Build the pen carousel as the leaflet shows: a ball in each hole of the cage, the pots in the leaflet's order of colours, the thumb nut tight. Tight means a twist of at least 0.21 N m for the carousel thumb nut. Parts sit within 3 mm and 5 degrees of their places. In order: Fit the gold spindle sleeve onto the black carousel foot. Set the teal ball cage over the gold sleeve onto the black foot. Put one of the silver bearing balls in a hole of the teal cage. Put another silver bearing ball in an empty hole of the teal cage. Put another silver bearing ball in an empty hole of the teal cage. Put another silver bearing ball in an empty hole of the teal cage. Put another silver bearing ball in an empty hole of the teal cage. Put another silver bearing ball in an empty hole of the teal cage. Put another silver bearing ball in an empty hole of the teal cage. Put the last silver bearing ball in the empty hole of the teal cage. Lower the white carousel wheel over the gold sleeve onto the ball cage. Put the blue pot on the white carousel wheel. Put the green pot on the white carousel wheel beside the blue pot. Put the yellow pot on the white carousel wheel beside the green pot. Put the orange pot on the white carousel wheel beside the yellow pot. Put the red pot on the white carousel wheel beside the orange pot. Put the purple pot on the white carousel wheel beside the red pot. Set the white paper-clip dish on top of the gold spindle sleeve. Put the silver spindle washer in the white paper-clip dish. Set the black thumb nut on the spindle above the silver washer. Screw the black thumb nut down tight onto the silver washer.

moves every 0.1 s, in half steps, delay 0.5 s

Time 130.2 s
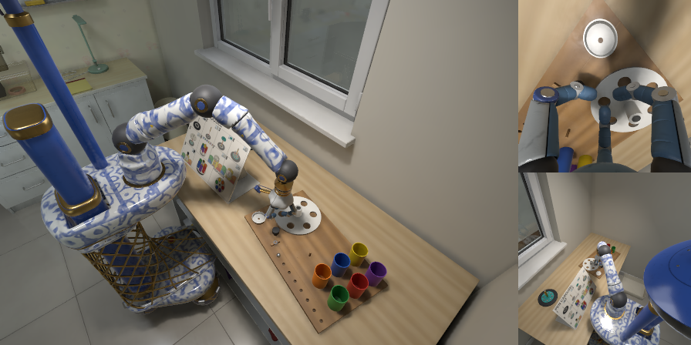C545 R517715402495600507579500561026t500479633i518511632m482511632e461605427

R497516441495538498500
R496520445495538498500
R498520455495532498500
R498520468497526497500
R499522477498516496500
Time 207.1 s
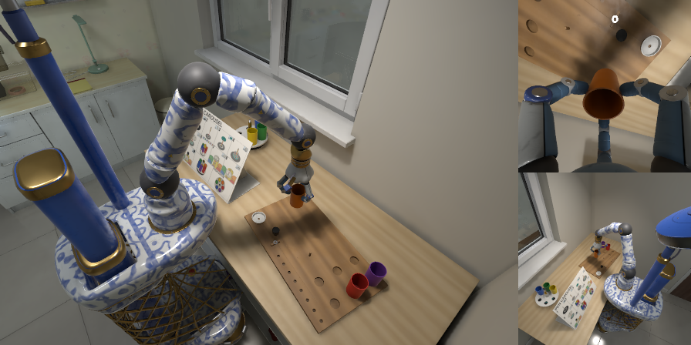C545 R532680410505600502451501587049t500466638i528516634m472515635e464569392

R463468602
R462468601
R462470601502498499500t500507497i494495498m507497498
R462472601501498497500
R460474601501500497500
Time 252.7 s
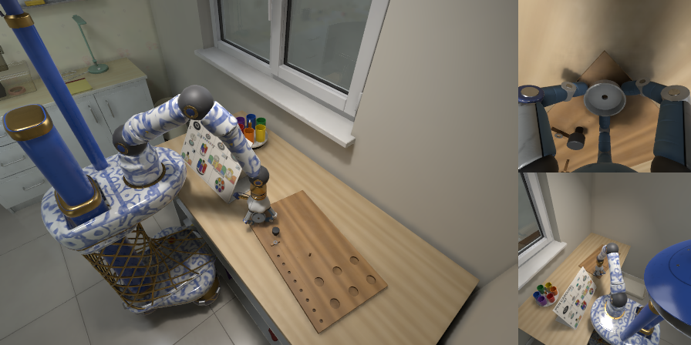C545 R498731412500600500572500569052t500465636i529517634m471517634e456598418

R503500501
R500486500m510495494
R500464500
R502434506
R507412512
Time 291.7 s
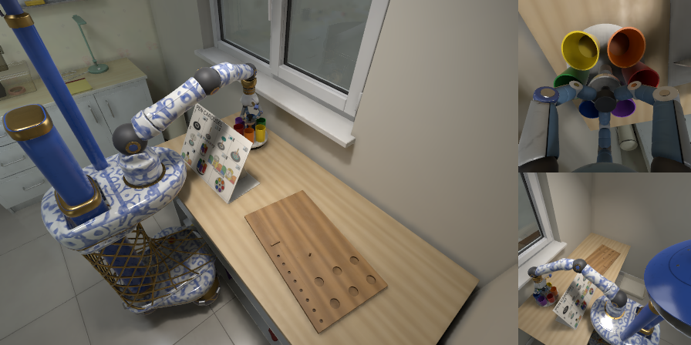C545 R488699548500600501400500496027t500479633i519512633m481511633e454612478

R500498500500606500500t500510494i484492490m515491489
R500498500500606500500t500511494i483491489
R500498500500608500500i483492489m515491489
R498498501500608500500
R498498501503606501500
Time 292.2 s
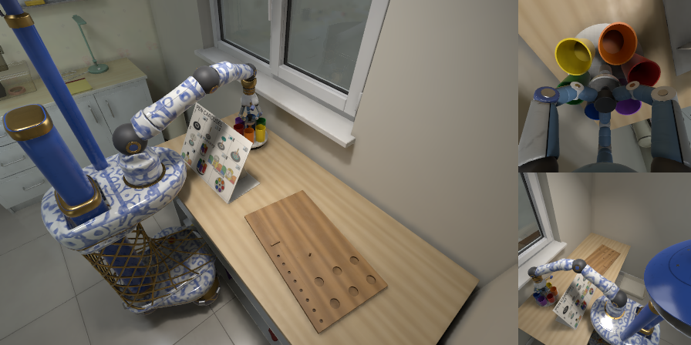C545 R488699548500600500413500550023t500480631i518510632m483510632e451610481

R498498501503604501500e490492508
R499496503500606500500
R499496503500606500500
R499498503500606500500
R499498503500606500500
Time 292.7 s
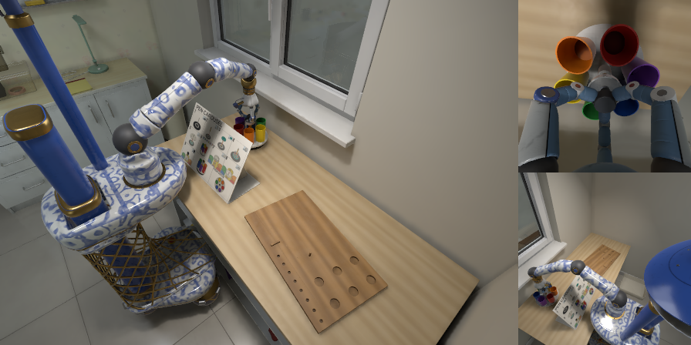C545 R489699548500600500493500600023t500480631i518510632m484509632e447607484

R499498503500606500500
R499498503502606499500
R499498503502606499500
R499498503500606500500
R498498505501604502500
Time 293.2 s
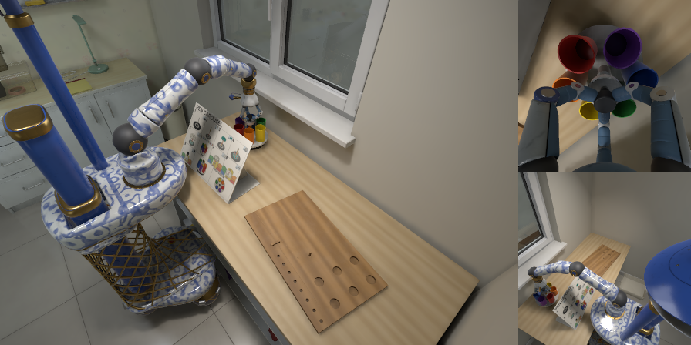C545 R489699548500600500579500562023t500480632i517510632m483509632e443606488

R498498505500606500500
R499498503500606500500
R499498503500608500500e487500510
R499498503500606500500
R499498503500604500500
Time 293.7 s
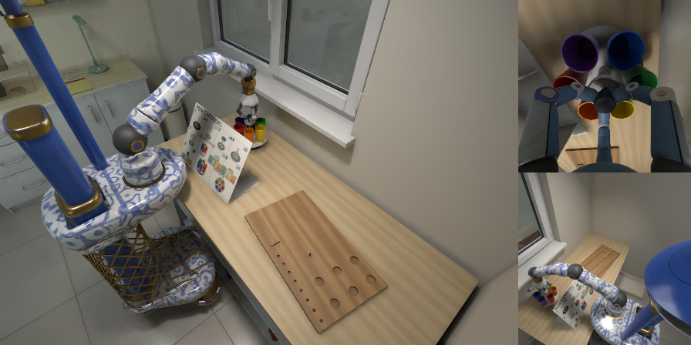C545 R489699548500600500595500469023t500481631i517510632m483509632e438605491

R497498503500606500500
R497498503500606500500
R497498503500606500500
R496498502498598501500
R496498502499562503500
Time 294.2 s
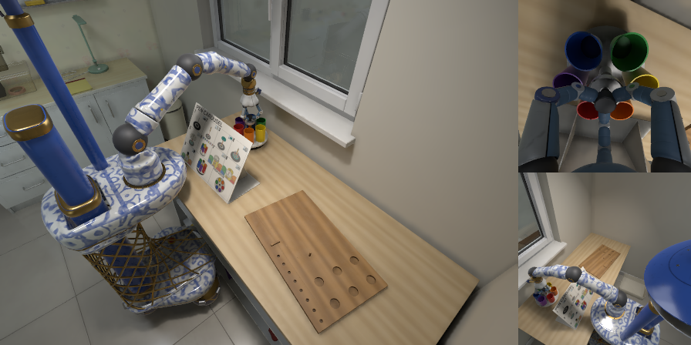C545 R489699548500600500528500404023t500481631i517511632m483509632e435605495

R496498502500524500500
hold
hold
Rt500508495i487493491m512493492
R496500502500496500500t500503499i495497498m504497498
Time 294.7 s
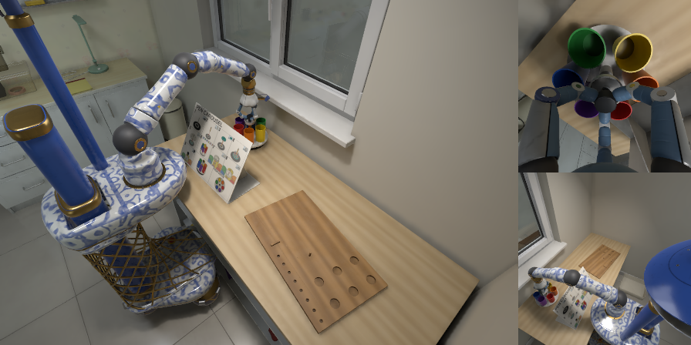C545 R489699548500600500440500420023t500481632i518510632m484509632e431607498

R496500502500486500500t500499500i500500501m499500500
R498500501500468500500t500499500i501500500m499501500
R498502501498434501500t500498499i501501499m499501499
R498502501498404501500t500498499i501500499m498501499
R500502500500390500500t500496500i502500500m497502500
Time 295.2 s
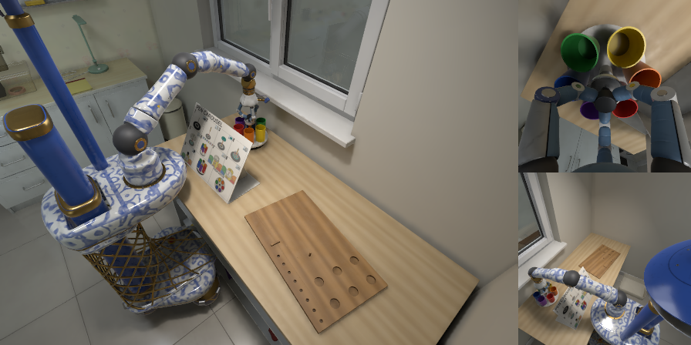C545 R489699548501600501437501422023t500481632i519511632m484510632e430606498

R502500499502388499500t500497500i502499499
R500498500500388500500
R500498500500388500500m499501500
R502500499500388500500t500499501i500500501
R501500497500388500500m499500501e522498480
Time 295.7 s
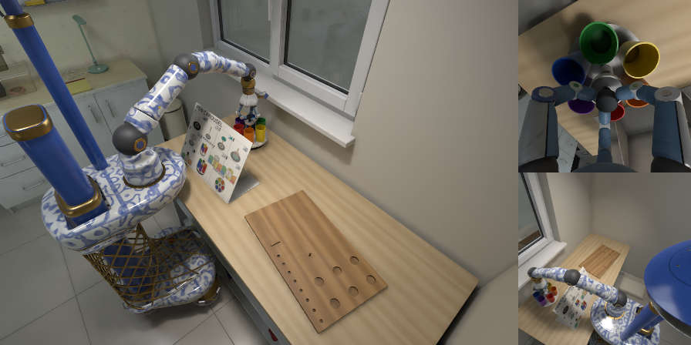C545 R488699548500600500496500400030t500477631i521513633m481511632e433606496

R501500497499388498500
R502498499502388499500i499500500m499500500
R500498500500388500500
R500498500500390500500
R500500500500388500500
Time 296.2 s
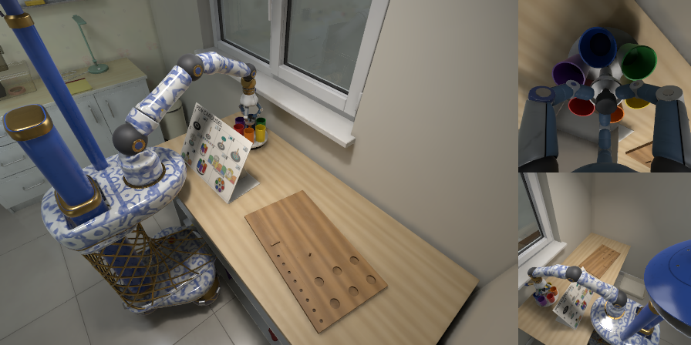C545 R488699548500600500584500445034t500475632i523512632m479512632e438606492

R502500499500388500500
R500500500500390500500
R499500498499390498500
R501500497499388498500e520508481
R502500499500388500500
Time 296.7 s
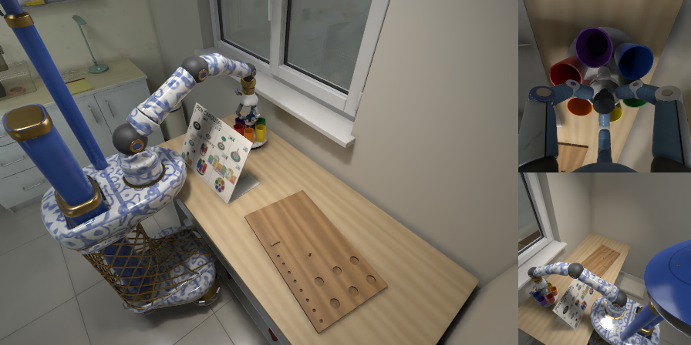C545 R488699548500600500590500544034t500475633i522513633m478512632e442606488

R502500499500388500500
R500500500499390498500
R500498500499388498500
R500498500498388501500
R500500500498388501500
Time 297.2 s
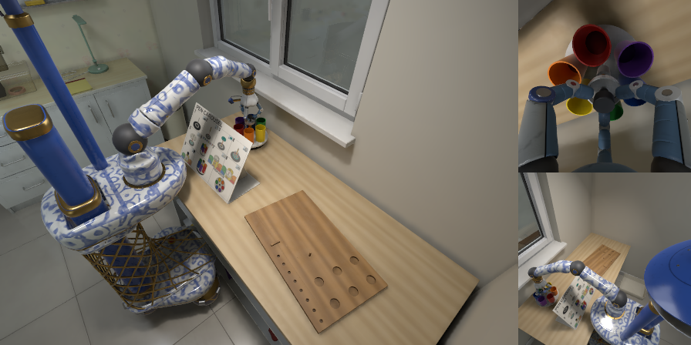C545 R489699548500600501508499600034t500475633i522513633m478512632e447608484

R499502498500386500500t500503500i498499500m502499500
R500500500500388500500t500505500i496498500m504498500
R502498499499396498500i496498500
R500500500499434498500t500504500i496497500m504498500
R499500498500482500500t500503500i500499499m504498500
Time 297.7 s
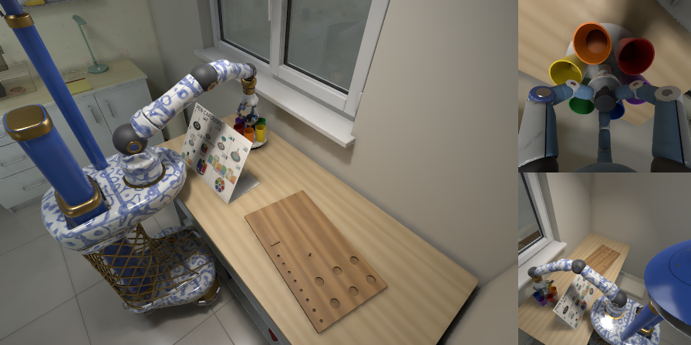C545 R488699548500600500419500559034t500475633i522513633m478512632e451610481

R500500500500540500500t500500499i497497498m503499499e501500497
R500500500500584500500t500505496i491494494m509496495
R500500500503602501500t500509494i485492491m512492491
R500500500503606501500t500510494i484492490m513491490
R500498500500606500500t500510493i483492488m514491489
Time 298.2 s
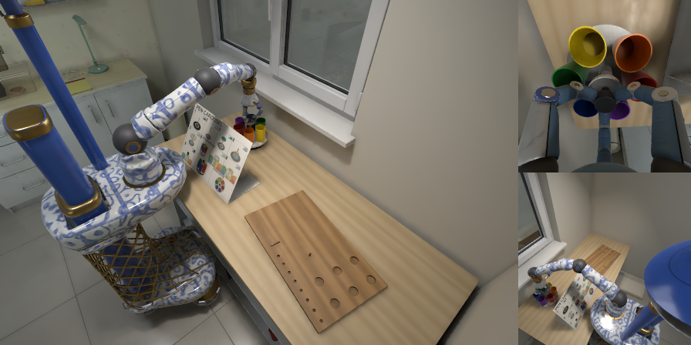C545 R488699548500600500400500494026t500480633i519512633m482510633e453612479

R500498500500606500500t500511493i483491488
R500498500500606500500m515491489
R500498500501608502500i483492489
R499498503501608502500t500510494
R499498503500604500500
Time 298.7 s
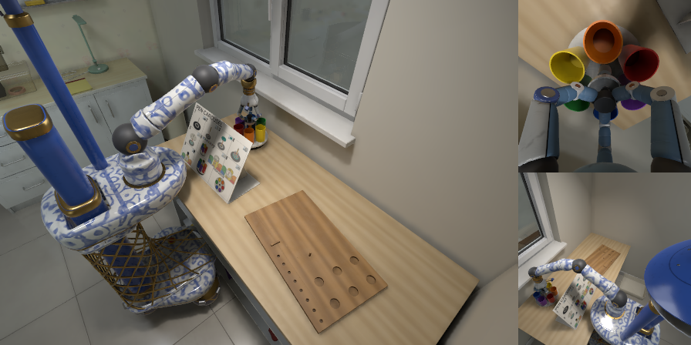C545 R488699548500600500431500572023t500480631i518510632m483510631e451610481

R499498503500606500500
R499498503500606500500
R499498503500604500500
R499498503502606499500
R499498503502608499500
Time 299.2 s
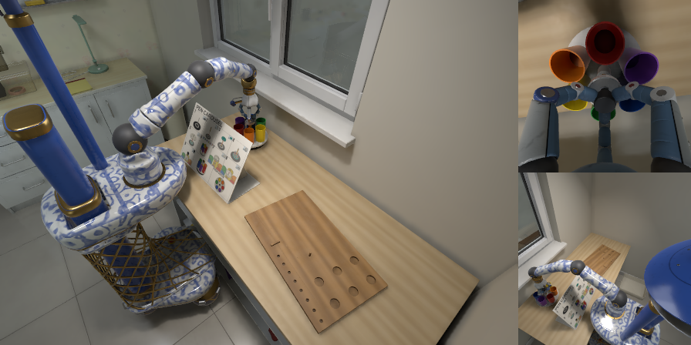C545 R489699548500600500522500598023t500480631i517509632m483509631e446607484

R499498503501606502500
R499498503501606502500
R499498503500604500500e487498510
R497498503500606500500
R497498503500606500500
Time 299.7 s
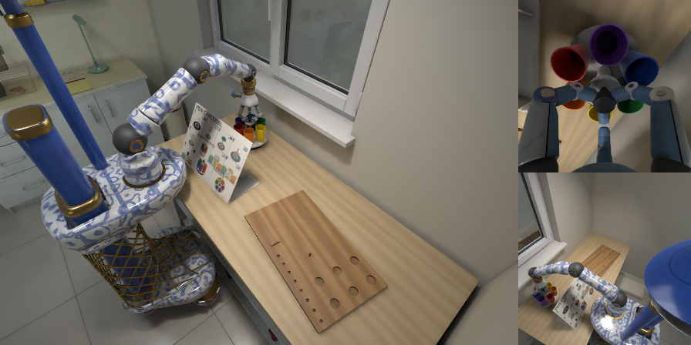C545 R489699548500600500593500536023t500480631i517510632m483509631e442606488

R497498503500606500500
R497498503500606500500
R497498503500608500500
R497498503500608500500
R497498503501606502500m515490488
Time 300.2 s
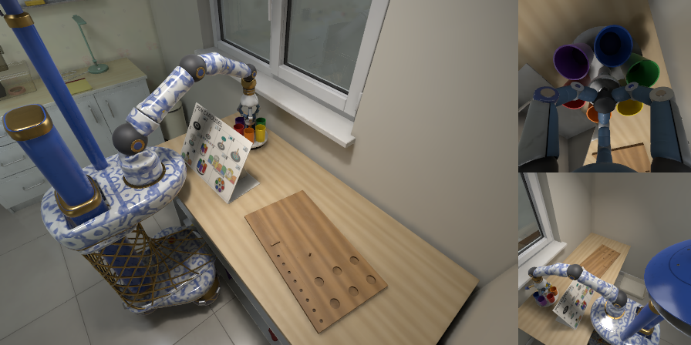C545 R489699548500600500583500444023t500480631i517510632m483509631e438605492

R497498503501606502500
R497498503500606500500
R497498503498598501500
R497498503498564501500
hold
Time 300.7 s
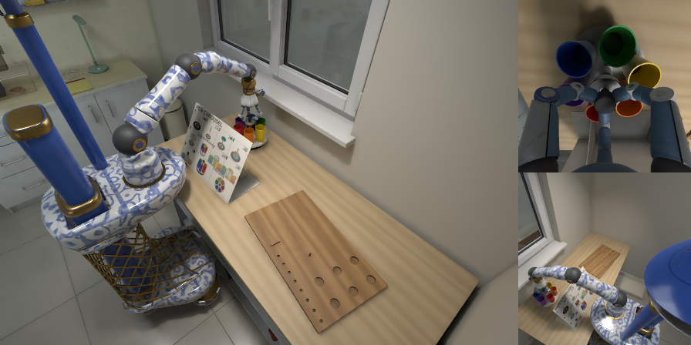C545 R489699548500600501499501400023t500481631i517510632m483510631e434606496

hold
hold
R497500503t500505497i491495495m508495495
R497500503500496500500t500499500i499500500m501500500
R497500503500486500500i501500500m499500500
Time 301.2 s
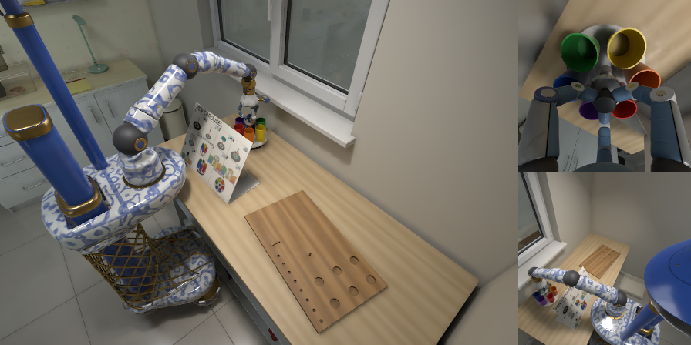C545 R489699548500600500437500423023t500481631i517510632m483509631e431607499

R496500502500468500500t500498500m499500500
R498502501500434500500t500498500i500500499m498501500
R498502501500404500500t500497500i501500499m497501500
R500502500500388500500i502499499m497502500
R500500500500386500500t500498500
R500500500500388500500e524498479
R501500497500388500500
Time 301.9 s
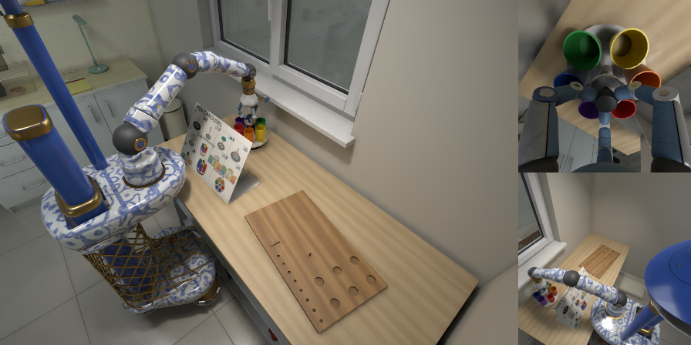C545 R489699548501600500450500413027t500479632i520513633m482510632e431606498

R501498497500390500500
R500498500500388500500i500501500
R500498500500388500500t500499501
R502500499500390500500m499501501
R502500499500390500500
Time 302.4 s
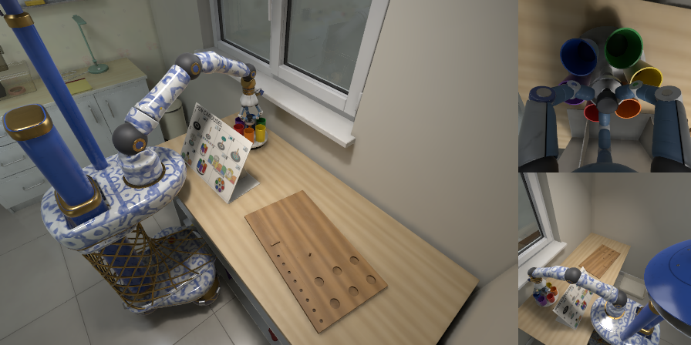C545 R488699549500600500546500411033t500476631i522512632m479512632e436605493

R500500500500388500500
R499500498500386500500
R501500497500388500500
R500500500500390500500
R500500500500390500500
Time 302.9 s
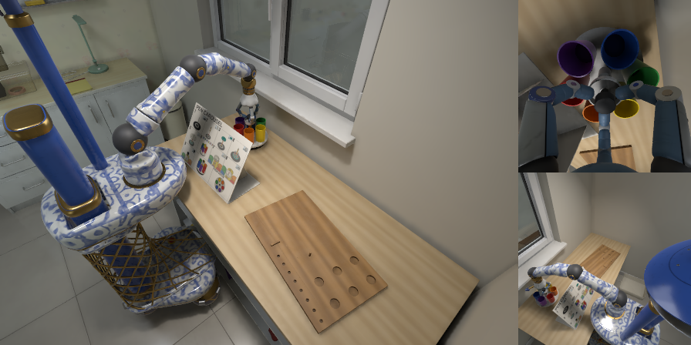C545 R489699548500600500600500493034t500475632i522513632m478512632e441606490

R500498500500390500500e520508481
R502498499500388500500
R502500499499388498500
R500500500499388498500
R500500500500388500500
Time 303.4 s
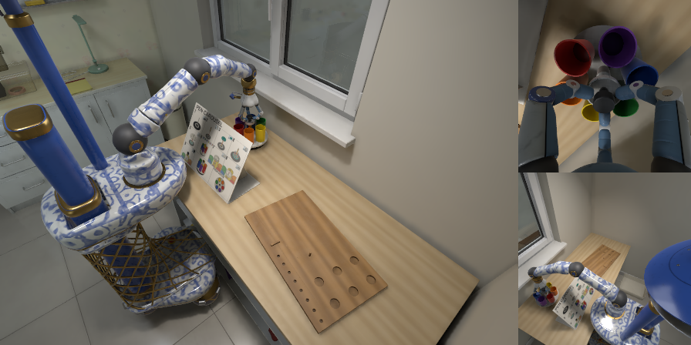C545 R488699548500600500556500583034t500475632i522513632m478513633e445607486

R501500497500388500500
R499500498500390500500
R500500500500388500500t500503500i498498501m503498500
R500500500499388498500t500505500i497497501m504497500e516516487
R502500499499394498500t500505500i496497500m504497500
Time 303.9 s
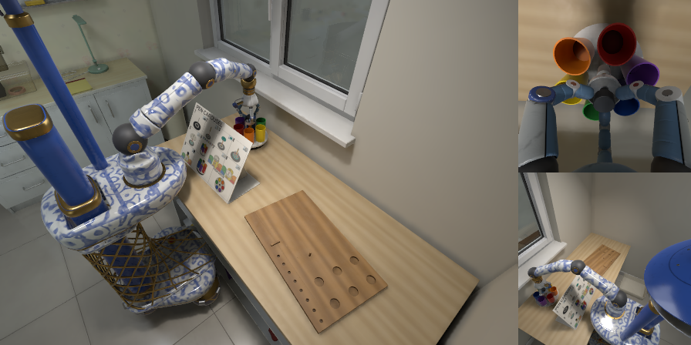C545 R488699549500600500458500591034t500475632i522513632m478513633e450609482

R499498498500434500500t500504500i495497500m505497500
R500498500500484500500t500498500i499499499m501500499
R500500500500540500500t500503497i493495495m508497495
R500500500500582500500t500508494i487492490m514493490
R500498500500604500500t500512493i482491487m518490487
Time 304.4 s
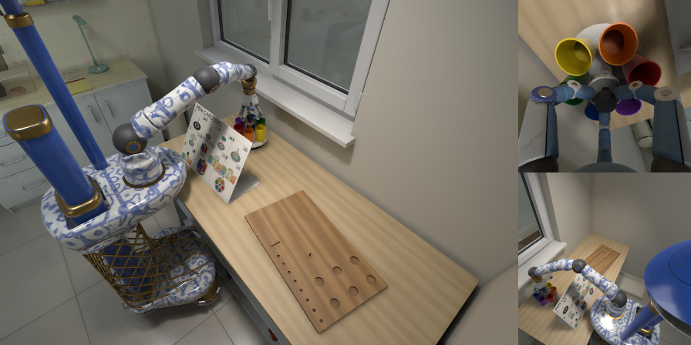C545 R488699548500600500401500512029t500478632i520511633m481511633e453613479

R500498500500608500500
R500496500502606499500
R501496502503606501500
R501496502501606502500
R501496502500606500500
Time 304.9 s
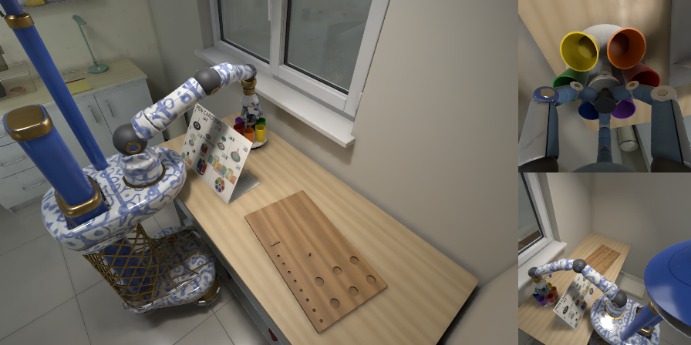C545 R488699548500600500405500531024t500480631i518509632m483510632e452611480

R499496503500606500500
R499496503501604502500e490494508
R499496503501606502500
R499496503500606500500i482494489m515491489
R499496503500606500500
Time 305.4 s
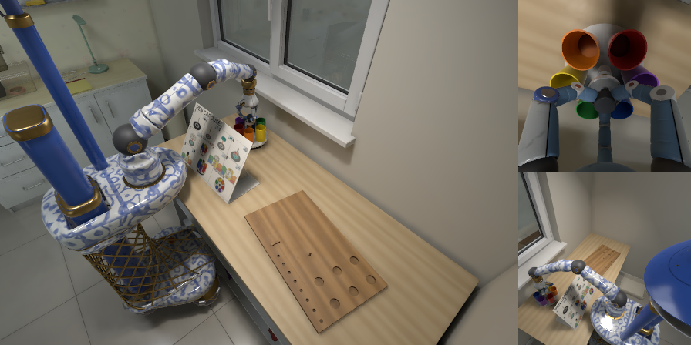C545 R489699548500600500474500597023t500481631i518508632m484510632e448608483

R499496503502606499500
R499496503502608499500
R499498503500606500500
R499498503501606502500m517491488
R499498503501606502500
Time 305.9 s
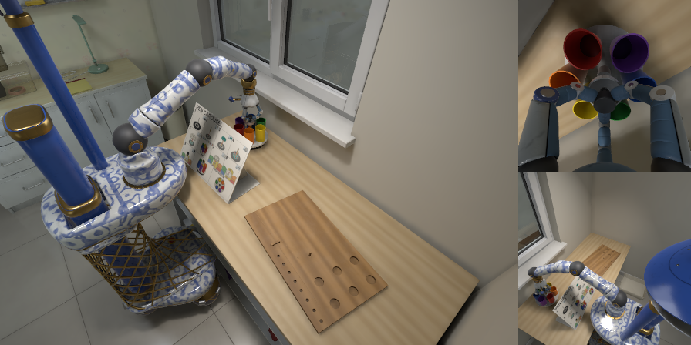C545 R489699548500600500565500576023t500480631i518508632m483509632e444607487

R499498503500606500500
R499498503500606500500
R497498503500608500500
R497498503500606500500
R497498503500606500500
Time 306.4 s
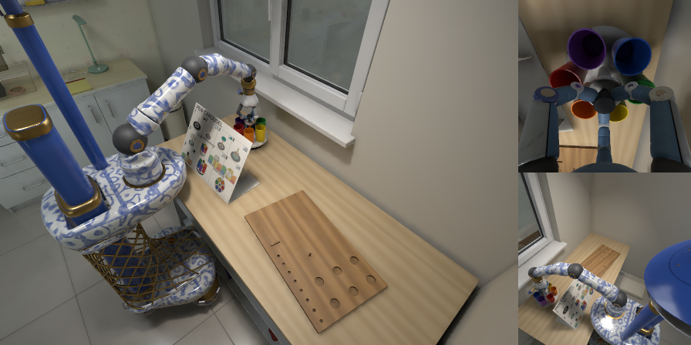C545 R489699548500600500599500488023t500481631i517509632m482509632e440606490

R496498502500606500500
R496498502500606500500e489500509
R496498502501606502500
R496498502501606502500
R497498503498598501500
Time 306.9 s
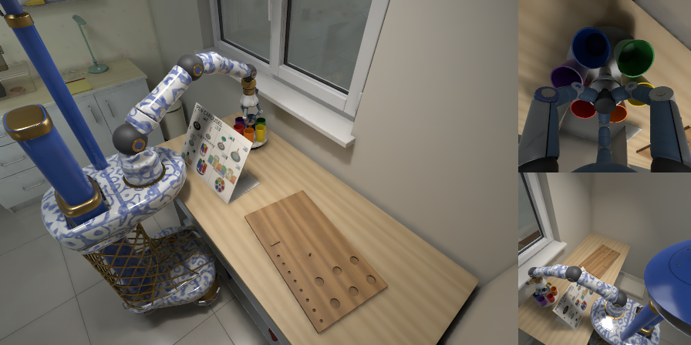C545 R489699548500600500546500411023t500481631i517509632m482510632e435606495

R495498504498562501500
R494498502500524500500
Rt500509494i482493487
hold
Rt500507496i486495491m512492491
